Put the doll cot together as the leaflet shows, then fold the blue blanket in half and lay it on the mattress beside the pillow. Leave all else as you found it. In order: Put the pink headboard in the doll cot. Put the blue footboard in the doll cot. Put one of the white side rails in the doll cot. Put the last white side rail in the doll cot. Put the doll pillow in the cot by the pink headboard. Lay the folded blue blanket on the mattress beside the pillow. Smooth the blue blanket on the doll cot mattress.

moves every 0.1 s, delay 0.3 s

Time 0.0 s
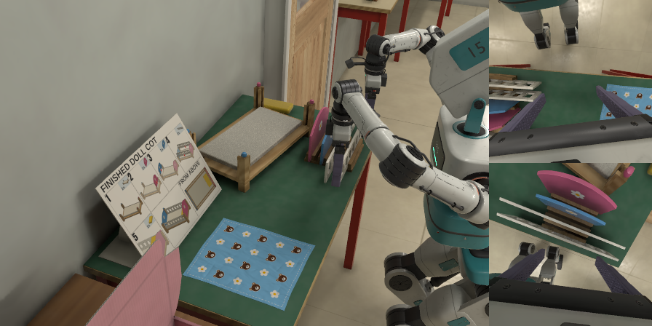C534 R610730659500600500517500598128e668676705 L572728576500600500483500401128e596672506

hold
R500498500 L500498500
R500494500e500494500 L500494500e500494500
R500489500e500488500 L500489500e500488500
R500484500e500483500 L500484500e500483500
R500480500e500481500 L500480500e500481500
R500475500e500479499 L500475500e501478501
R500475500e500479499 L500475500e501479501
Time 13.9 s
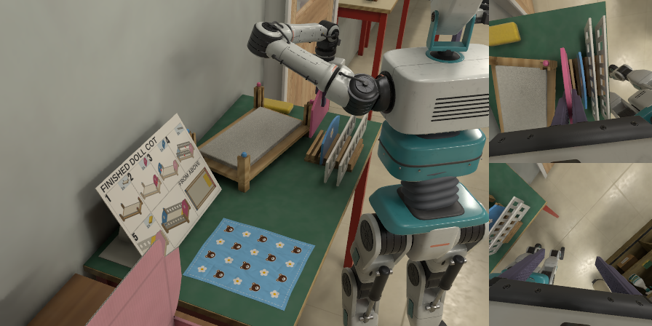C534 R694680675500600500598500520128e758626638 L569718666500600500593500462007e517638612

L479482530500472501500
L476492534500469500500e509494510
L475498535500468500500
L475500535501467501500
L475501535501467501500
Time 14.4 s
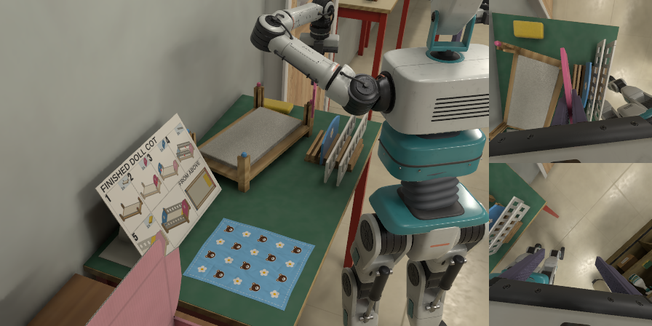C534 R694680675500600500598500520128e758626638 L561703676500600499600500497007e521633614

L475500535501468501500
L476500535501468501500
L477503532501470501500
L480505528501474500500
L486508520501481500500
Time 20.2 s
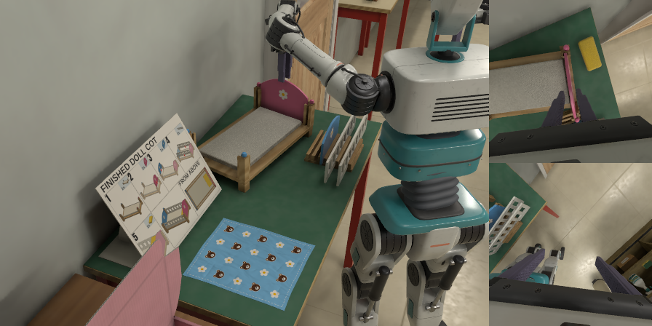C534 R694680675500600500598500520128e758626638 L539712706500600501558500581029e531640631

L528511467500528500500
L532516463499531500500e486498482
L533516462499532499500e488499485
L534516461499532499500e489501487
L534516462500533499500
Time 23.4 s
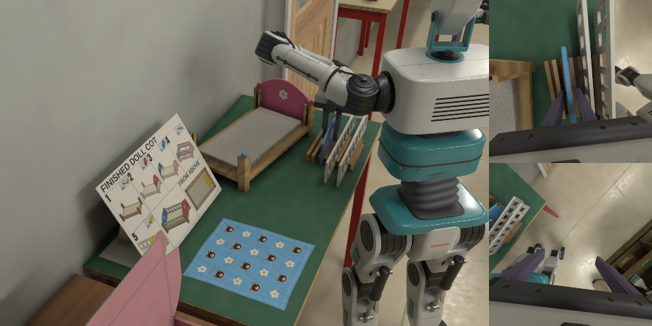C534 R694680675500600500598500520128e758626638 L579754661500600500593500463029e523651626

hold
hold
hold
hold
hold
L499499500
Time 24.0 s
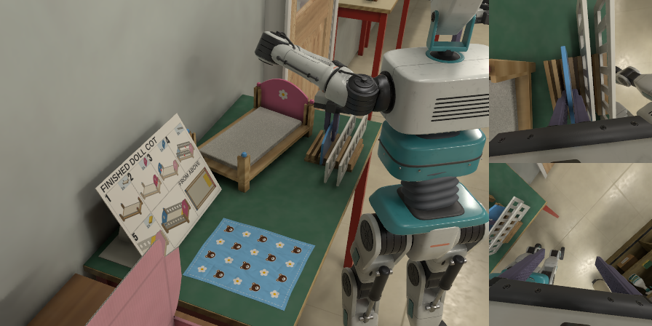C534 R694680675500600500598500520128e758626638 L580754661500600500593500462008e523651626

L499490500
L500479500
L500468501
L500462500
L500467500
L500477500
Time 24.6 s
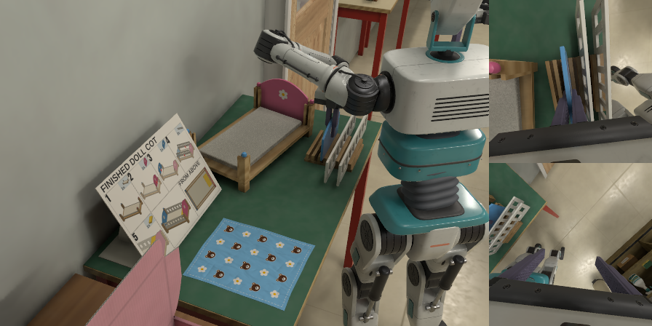C534 R694680675500600500598500520128e758626638 L579746661500600500593500462007e522647624

L500489500
L500497500
hold
hold
L491498496500497500500
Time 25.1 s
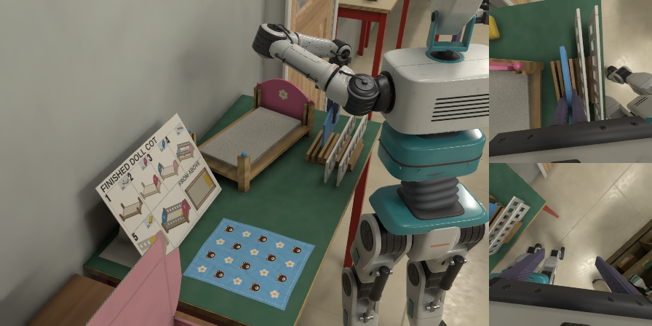C534 R694680675500600500598500520128e758626638 L579735661500600500593500463007e521643621

L480495492500493500500e488498481
L468492488500488500500e481499468
L459490484500484500500e477504458
L454489482500482500500e476511451
L453488482500482501500e478520450
L452489481499482501500
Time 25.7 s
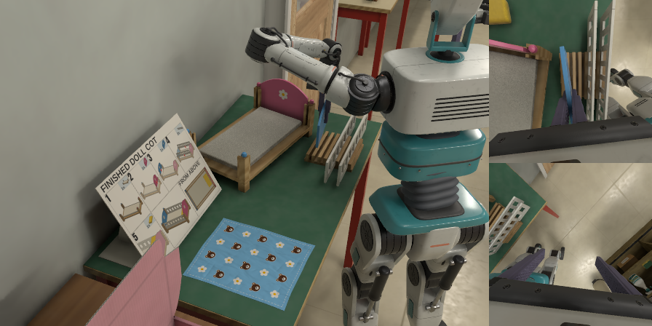C534 R694680675500600500598500520128e758626638 L567732656500600500598500479007e513644607

L451488482499482501500
L451488482499482501500
L451488482499482501500
L451488482500481501500
L450488482500481501500
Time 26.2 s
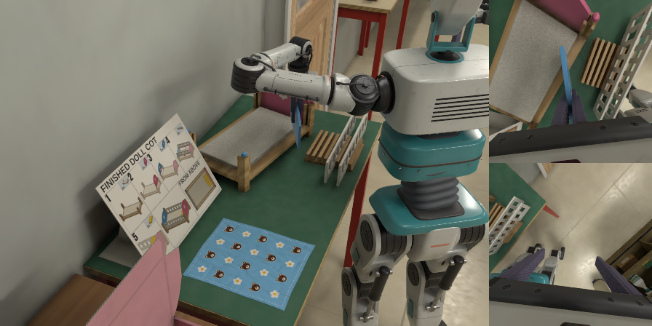C534 R694680675500600500598500520128e758627638 L541725645501600500599499513007e505656579

L450488482499482501500
L451488482499482501500
L451488482499481501500
L450488482499481501500
L451489482500482501500e503510491
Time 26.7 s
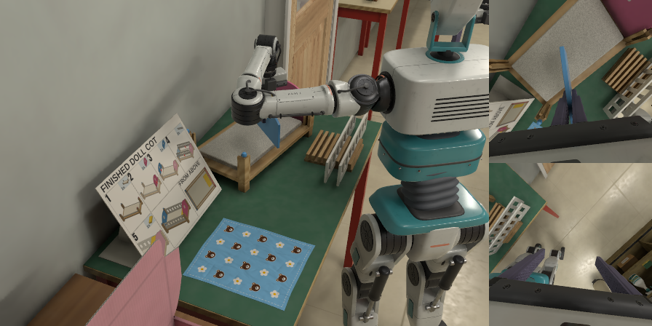C534 R694680675500600500598500520128e758627638 L515719635501600500589499546007e506667561

L451490482500482501500e503509492
L452492483499482501500e501504498
L456494484499484501500
L467498488499488502500
L478501492500492502500
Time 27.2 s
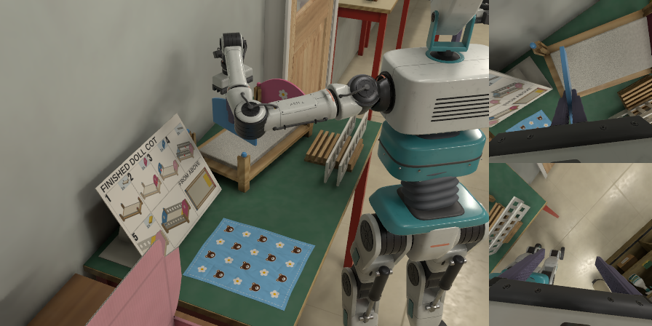C534 R694679675500600500598500520128e758626638 L489714624501600500568499574007e508671556

L489501497500496501500
L496500499
hold
hold
L500509501
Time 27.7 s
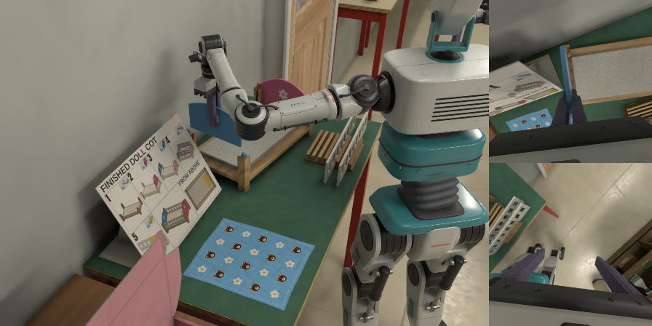C534 R694680675500600500598500520128e758626638 L479714620500600500557500582007e508671556

L501517501
L501518501
L500515500
L500514500
L500515500
L500522500e502506496
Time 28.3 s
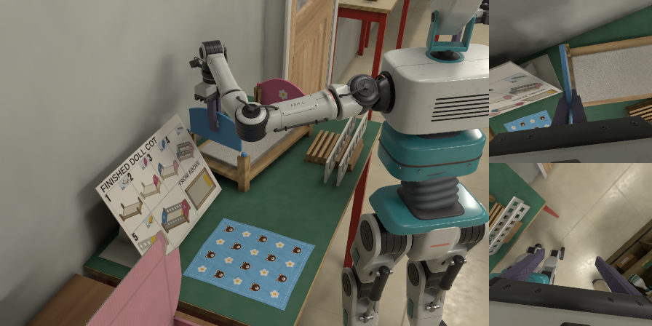C534 R694680675500600500598500520128e758626638 L479721621500600500557500582007e508672554

L500529500e502508497
L500532500
L500532500
L500525500
L500517500
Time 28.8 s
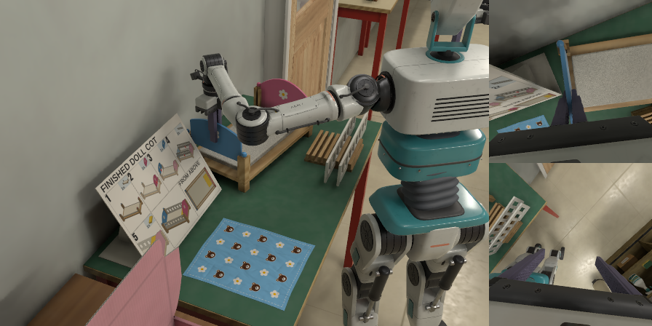C534 R694680675500600500598500520128e758626638 L479733620500600500557500582007e509675552

L500512500
L500509500e500495498
L500504500
hold
hold
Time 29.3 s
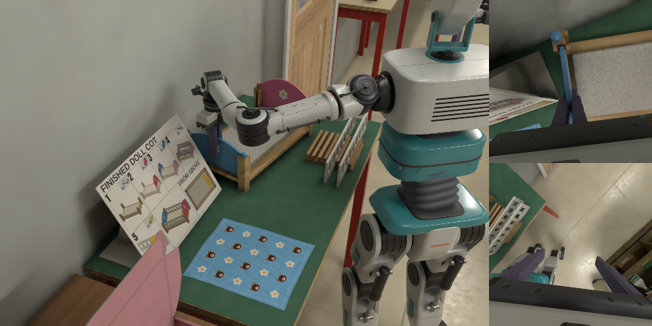C534 R694680675500600500598500520128e758626638 L479744620500600500557500582007e509673552

hold
hold
L500500500
hold
hold
L500500500
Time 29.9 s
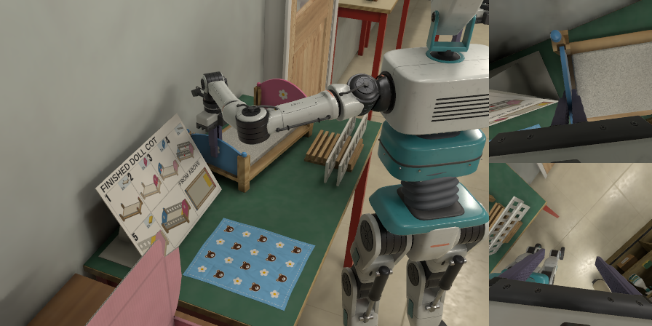C534 R694680675500600500598500520128e758626638 L479744620500600500557500582007e509673552

L500500500500500500523
hold
hold
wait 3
L500499500
L500491500
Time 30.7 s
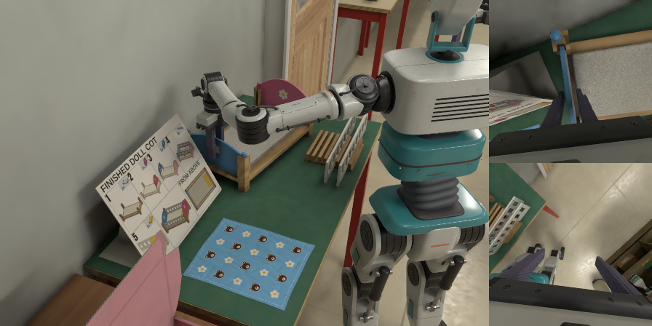C534 R694680675500600500598500520128e758626638 L479744620500600500557500582030e509673552

L500480500
L500465500
L501454500
L503452501
L507457502499502500500
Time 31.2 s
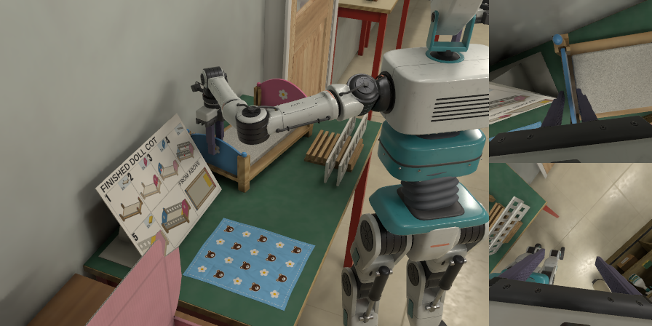C534 R694680675500600500598500520128e758626638 L478735621500600500557500582030e509673552

L520472507499507500500e498499507
L535489512500511500500
L545500515500513500500
L550504517499515500500
L552505518500516499500
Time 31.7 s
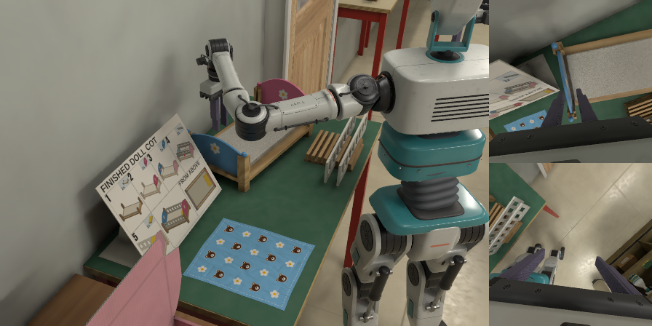C534 R694680675500600500598500520128e758626638 L487717624499600500565500576030e508671554

L553506518500516499500
L553506517500516499500
L552505518500516499500
L552505518500515499500
L553505518500515499500
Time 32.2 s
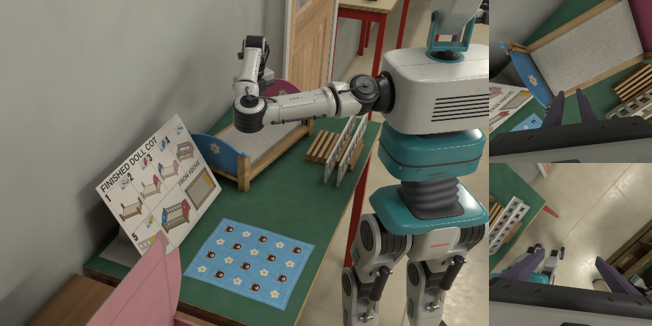C534 R694680675500600500598500520128e758626638 L515720634499600500584501554030e506666561

L553505518500516498500e499479535
L552505519501516498500e503476542
L551504519501516499500e506476545
L552505518500516499500e510477549
L552505518500515499500
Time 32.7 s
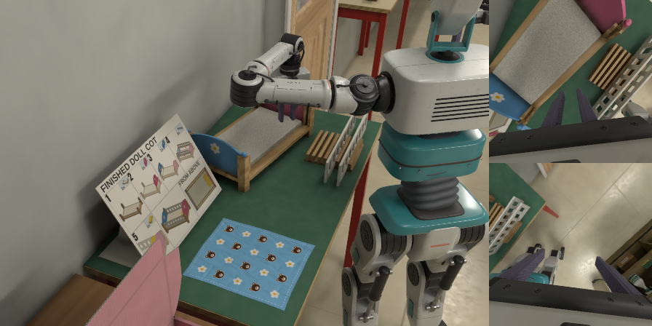C534 R694680675500600500598500520128e758626638 L543722644499600500596501527030e505655580

L552504519501515499500
L553504519501516499500
L553505519500516499500
L553505519500516499500e532490549
L552504519501516499500e536492545
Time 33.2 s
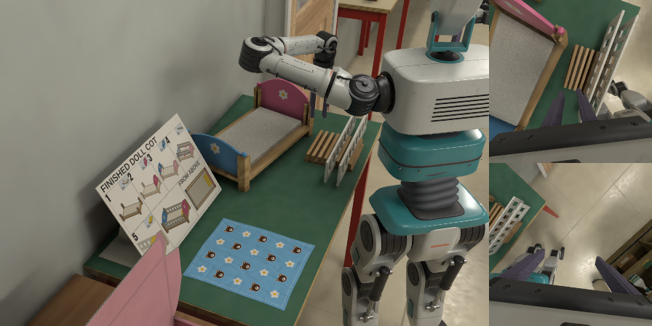C534 R694680675500600500598500520128e758626638 L571725654499600500600501497030e514645609

L550504518501515499500e537496540
L547504517500514499500e536499535
L537503514500511499500
L525502509501507499500
L512501505501504499500
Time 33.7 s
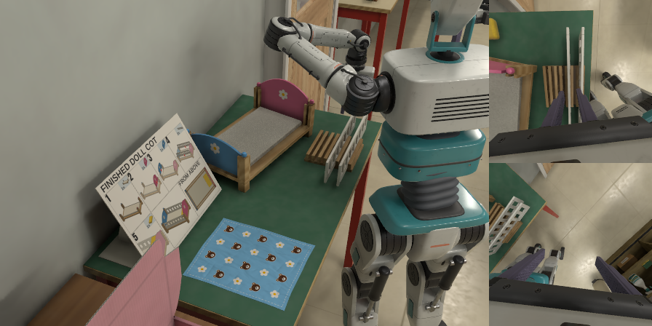C534 R694680675500600500598500520128e758626638 L599727664499600499595501469030e533641633

hold
hold
hold
hold
hold
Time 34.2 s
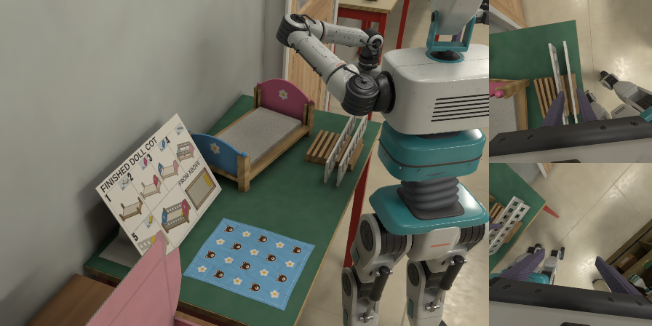C534 R694680675500600500598500520128e758626638 L605728666500600500592500462030e539642638

hold
L497508494
L495516487
L492524480500501500500
L490529477
L492532481500501500500
L494533486500501500500
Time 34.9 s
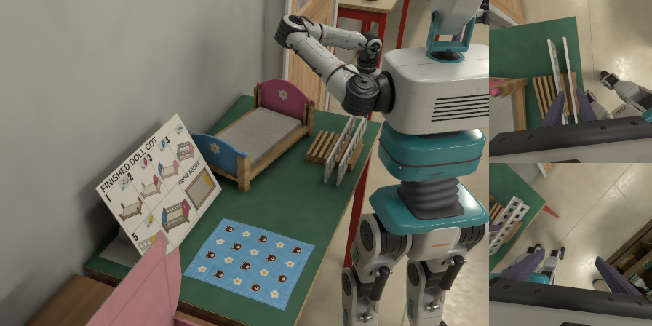C534 R694680675500600500598500520128e758626638 L604733663500600500592500462030e536645637

L497533493e500515504
L499531498e505514506
L500524500
L500517500
L500509500
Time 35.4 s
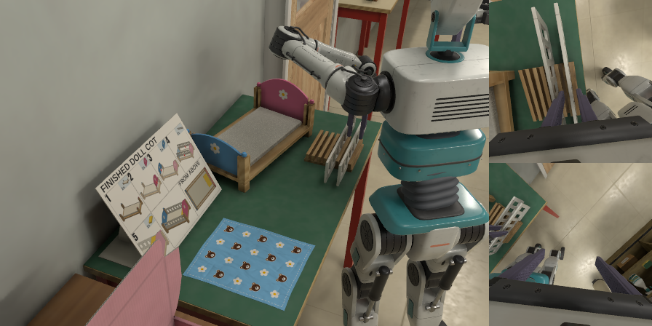C534 R694680675500600500598500520128e758626638 L601750655500600500592500460030e535653638

hold
hold
L500499500500500500470
hold
hold
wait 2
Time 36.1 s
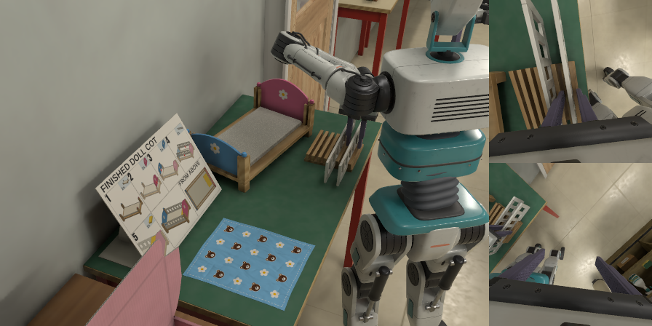C534 R694680675500600500598500520128e758627638 L601757655500600500592500460030e535656639

hold
L500499501
L500493501
L500485500
L499476500
L499472500
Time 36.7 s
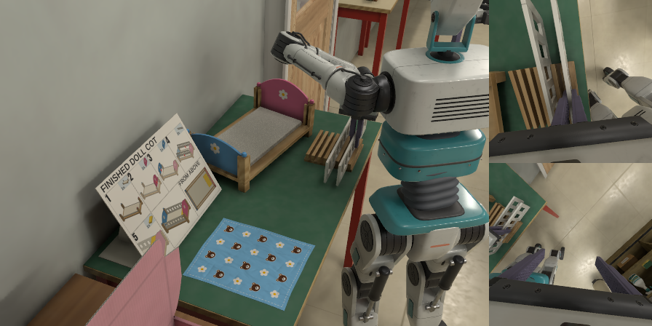C534 R694680675500600500598500520128e758627638 L601756655500600500592500461008e535655639

L500476500
L501484499
L500492500
hold
hold
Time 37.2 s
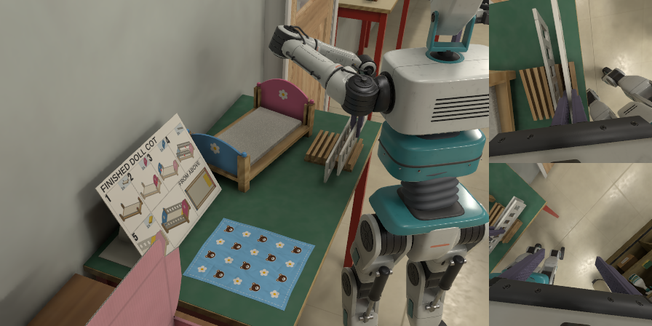C534 R694680675500600500598500520128e758627638 L601744655500600500592500460008e533649636

hold
L498488500
L494476500500501500500
L483467498500502500500e484482480
L471463497500502500500e473482468
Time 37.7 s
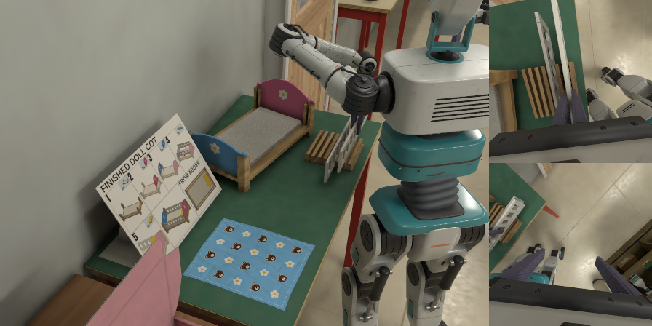C534 R694680675500600500598500520128e758627638 L600741655500600500592500460008e533648635

L460465496500503500500e468489460
L453471495499504500500e467497455
L450476495499504501500e469503454
L448481495499504501500e473508454
L447484495500505501500e477511454
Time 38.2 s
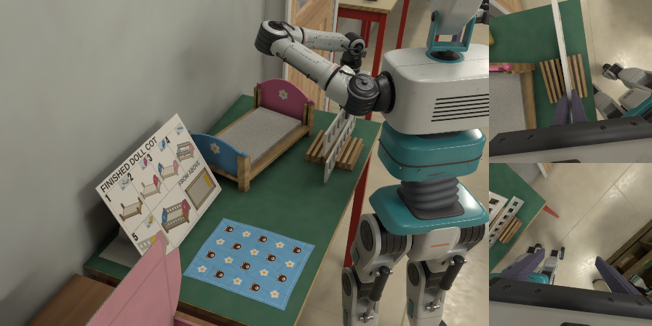C534 R694680675500600500598500520128e758626638 L583723653501600500590500456008e519641616

L445487495500505501500e481514455
L445489495500504501500e486515459
L445491495499504501500
L445495496499504501500
L449501496500504501500
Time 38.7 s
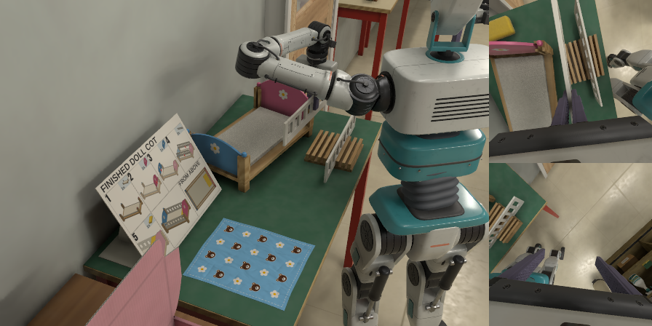C534 R694680675500600500598500520128e758626638 L555714650501600500585499448008e507648591

L463509497500503502500
L478513498
L491509500
hold
L500500500500500500500
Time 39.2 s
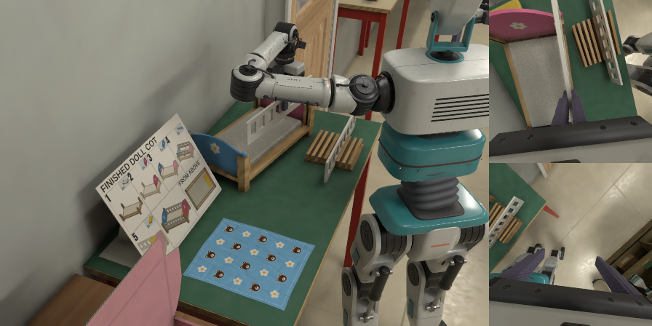C534 R694680675500600500598500520128e758626638 L533716647500600500582500443008e505656578

L500500500
hold
hold
hold
L503501504
L505504508
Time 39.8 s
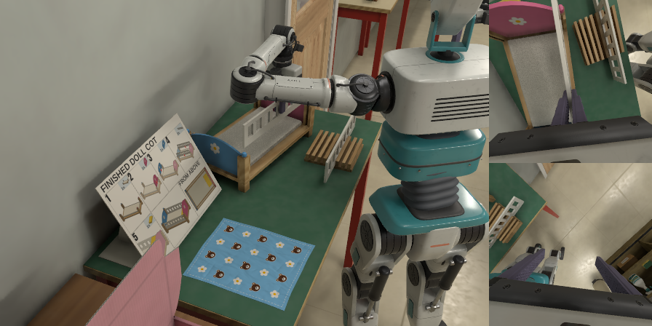C534 R694680675500600500598500520128e758626638 L532717647500600500582500443008e505657578

L504511506
L502516502
L501516500
L500514500
L500514500
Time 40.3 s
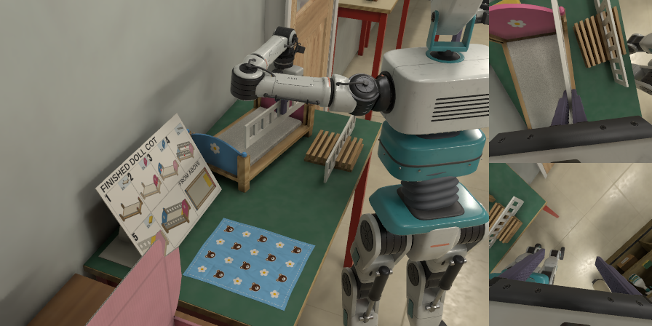C534 R694680675500600500598500520128e758626638 L534722649500600500582500443008e505656580

L500515500
L500522500
L500529501
L500532501e500502503
L499531500e500501503
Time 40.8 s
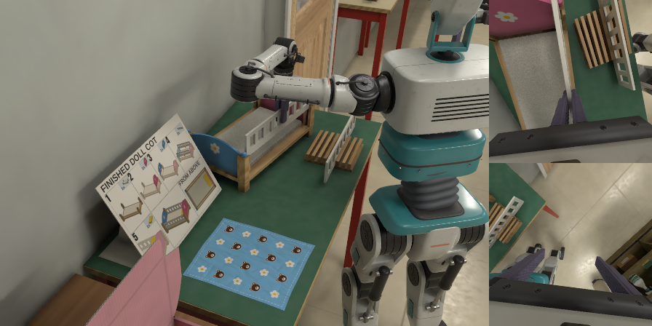C534 R694680675500600500598500520128e758626638 L534731649500600500582500443008e505658581

L499524500
L499517500
L500512501
L500509501
hold
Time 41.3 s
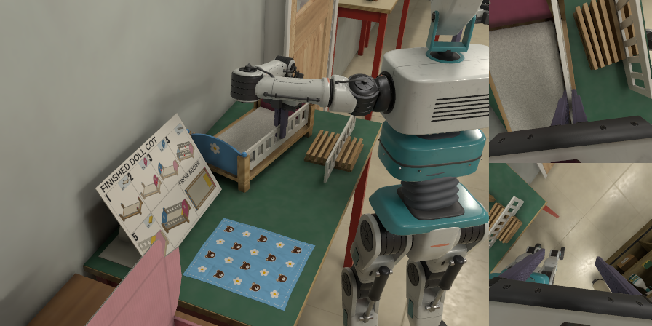C534 R694680675500600500598500520128e758626638 L534745649500600500582500443008e505659583

L499502500
hold
hold
L500500500500500500500
hold
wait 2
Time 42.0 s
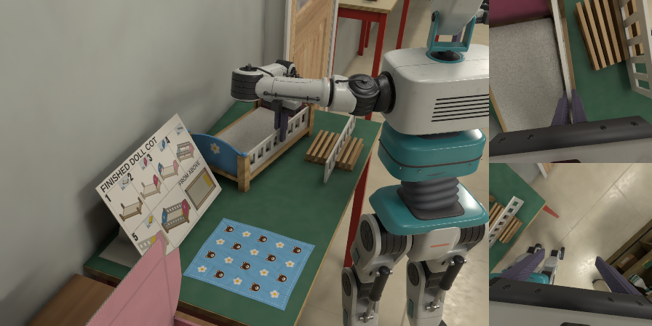C534 R694680675500600500598500520128e758626638 L534747649500600499582500443008e505660584

L500500500500500500522
hold
hold
hold
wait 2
L500497500
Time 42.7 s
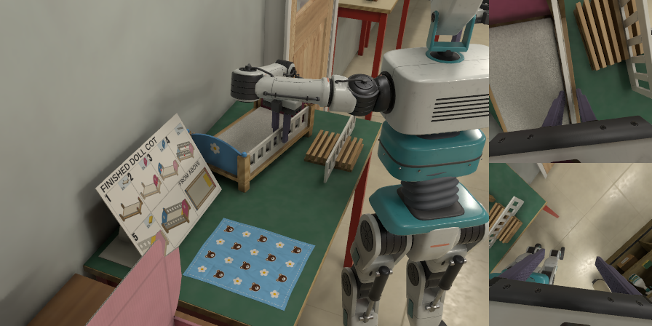C534 R694680675500600500598500520128e758626638 L534747649500600500582500443030e505660584

L500489500
L500477500
L500464501
L504460502
L514468504500499500500
L527480508500497500500
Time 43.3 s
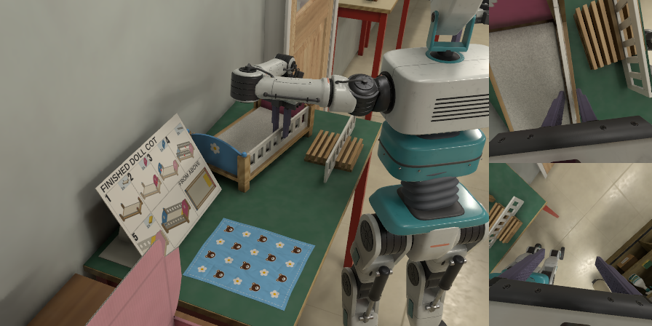C534 R694680675500600500598500520128e758626638 L534738650500600500582500443030e505658582

L539491513500496500500e506483531
L546499515500495500500
L548500516500495500500
L549501515500495499500
L548500515500495499500
